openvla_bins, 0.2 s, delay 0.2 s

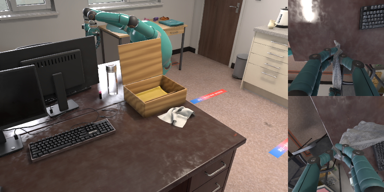R -478 -468 1865, -10 87 48, 27 49 -83, 0, tips 0 -4 145, 12 5 147, -12 6 149. L -389 -396 1746, -2 86 51, -83 27 -49, 0, tips 0 5 146, 12 -3 147, -12 -4 148. Base. Camera 810, 1 -86 -51

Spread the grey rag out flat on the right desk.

128 128 128 128 128 128 1 128 128 128 128 128 128 128 128 128 128 128 128 128 128 128 1 128 128 128 128 128 128 128 128 128 128 128 128
